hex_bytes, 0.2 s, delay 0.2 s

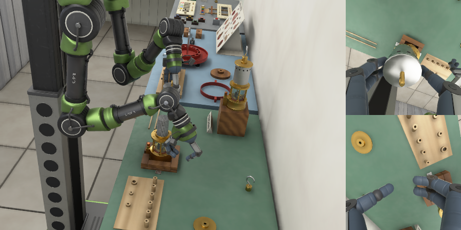R 99 880 1092, 0 100 0, -89 0 45, 34, tips 0 -26 130, 12 25 130, -12 25 131. L 52 731 1333, 0 100 0, 24 0 -97, 60, tips 0 38 145, 12 -39 147, -12 -39 147. Base. Camera 1901, 4 54 84, 100 -8 0

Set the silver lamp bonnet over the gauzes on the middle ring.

8057FE801800800800BD28008008008008008008008008007AF8368F48397E4804A54800800800800800800800800800800800800
